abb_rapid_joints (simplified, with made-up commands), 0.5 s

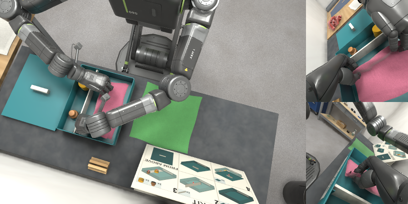R joints 80 57 -81 119 107 -47 -40, 392 -90 35, 0 21 -98, 1 98 21, 0, tips 15 39 123, 22 52 126, 4 52 123, -13 47 122, -28 49 109. L joints 83 -1 -62 55 79 -80 -41, 568 -92 35, 0 14 -99, 1 99 14, 0, tips 16 -45 122, 20 -60 125, 4 -56 125, -13 -54 122, -28 -57 110. Torso joints 184. Base. Camera 649 187 982, -25 -6 -97, -26 96 0
T_ROB_R: MoveAbsJ [80.3,57.1,-80.8,119.0,106.9,-47.5,-40.1], v10, fine, tool0;
T_ROB_R: g_MoveTo 0.0;
T_ROB_R: Set_thumb [15.2,39.3,123.3];
T_ROB_R: Set_index [21.9,51.8,126.1];
T_ROB_R: Set_middle [3.9,52.3,123.2];
T_ROB_R: Set_ring [-12.7,47.2,121.6];
T_ROB_R: Set_little [-27.8,49.2,108.7];
T_ROB_L: MoveAbsJ [82.8,-1.2,-62.1,55.0,78.8,-80.0,-41.4], v10, fine, tool0;
T_ROB_L: g_MoveTo 0.0;
T_ROB_L: Set_thumb [15.9,-44.6,122.4];
T_ROB_L: Set_index [20.4,-60.0,124.8];
T_ROB_L: Set_middle [4.2,-56.4,124.9];
T_ROB_L: Set_ring [-12.7,-54.0,122.0];
T_ROB_L: Set_little [-27.8,-56.8,109.7];
Set_torso [183.7];
Set_base [0.0,0.0,0.0];

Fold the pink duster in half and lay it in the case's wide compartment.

T_ROB_R: MoveAbsJ [88.7,54.7,-84.6,120.0,101.0,-55.9,-30.1], v80, fine, tool0;
T_ROB_R: g_MoveTo 17.4;
T_ROB_R: Set_thumb [15.1,30.0,124.0];
T_ROB_R: Set_index [21.1,64.9,126.1];
T_ROB_R: Set_middle [3.9,63.2,125.2];
T_ROB_R: Set_ring [-13.1,64.8,122.5];
T_ROB_R: Set_little [-28.0,64.0,109.9];
T_ROB_L: MoveAbsJ [80.8,-0.5,-58.8,56.6,80.9,-76.7,-42.8], v40, fine, tool0;
T_ROB_L: g_MoveTo 15.9;
T_ROB_L: Set_thumb [15.0,-30.3,124.0];
T_ROB_L: Set_index [20.6,-63.1,125.0];
T_ROB_L: Set_middle [4.2,-63.0,125.3];
T_ROB_L: Set_ring [-12.7,-63.2,122.0];
T_ROB_L: Set_little [-27.8,-64.4,109.2];
Set_base [0.0,0.1,0.0];
